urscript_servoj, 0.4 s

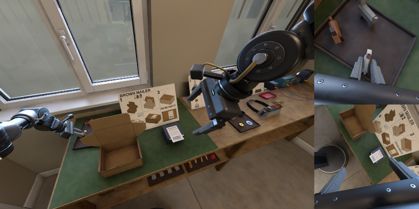R joints 143 36 -98 141 -57 20 -64, 377 -125 440, 30 32 -90, 95 -4 30, 110. L joints 70 49 -91 40 -58 32 -156, 599 512 36, 24 -44 -87, -87 -49 0, 20. Torso joints 782. Base. Camera 135 -2 685, 76 -2 -65, -2 -100 0
servoj([2.4894, 0.6213, -1.7103, 2.4567, -0.9896, 0.3539, -1.1100]) # right
rq_move(0) # right
servoj([1.2156, 0.8596, -1.5800, 0.6946, -1.0061, 0.5511, -2.7200]) # left
rq_move(208) # left
set_torso([0.782])
set_base([0.000, 0.000, 0.0000])

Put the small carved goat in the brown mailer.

servoj([1.2260, 0.8725, -1.5725, 0.7190, -1.0176, 0.5387, -2.7134]) # left
rq_move(236) # left
set_base([0.000, 0.000, 0.0001])
